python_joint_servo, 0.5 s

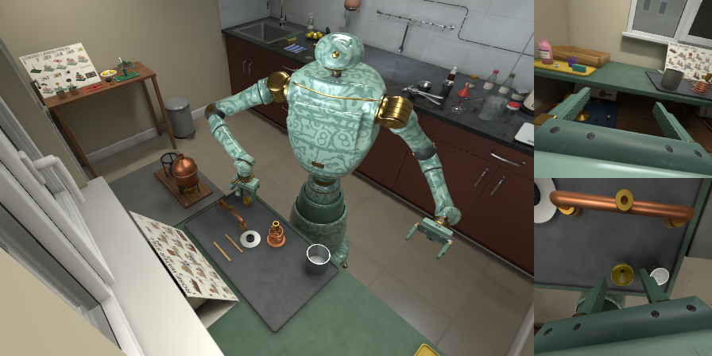R joints 64 56 -92 116 84 -86 -88, 365 -252 65, 2 0 -100, -2 -100 0, 56. L joints -33 28 31 80 -49 67 -142, 290 498 86, 95 -31 -7, -31 -95 -5, 110. Torso joints 358. Base. Camera 1117 286 1058, -63 -36 -69, -48 88 -2
right.servo_j([1.115, 0.984, -1.611, 2.030, 1.471, -1.505, -1.542])
right.gripper.move(0.056)
left.servo_j([-0.577, 0.480, 0.541, 1.405, -0.848, 1.165, -2.471])
left.gripper.move(0.110)
torso.move(0.358)
base.move(0.000, 0.000, 0.000)

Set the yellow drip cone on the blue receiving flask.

right.servo_j([1.088, 0.971, -1.615, 2.000, 1.434, -1.474, -1.558])
